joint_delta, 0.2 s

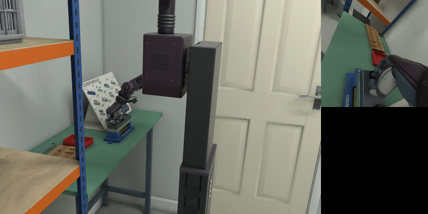R joints 24 70 -58 96 97 -32 -51, 392 -288 92, 0 -1 -100, 59 81 -1, 10, tips 14 24 90, 15 56 91, 5 37 58, -8 34 51, -18 33 47. Torso joints 810. Base. Camera -247 1107 663, 25 -92 -30, -96 -28 4

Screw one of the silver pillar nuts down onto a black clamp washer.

R555453498411617327217496t501505500i500500500m500500504r500500504l500500503 T501 B500500500
